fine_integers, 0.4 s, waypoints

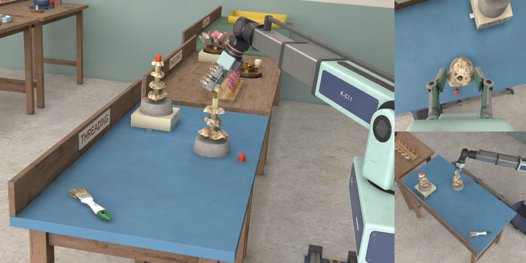R 588 -683 241, 43 -9 -90, -21 -98 0, 58. Base. Camera 299 1162 730, 17 -93 -33, -98 -20 7
58794,-68288,24082,30043,-3167,6930,5845,0,0,0

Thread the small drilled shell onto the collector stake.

58736,-68495,23734,29998,-3195,6932,4699,2,-5,0
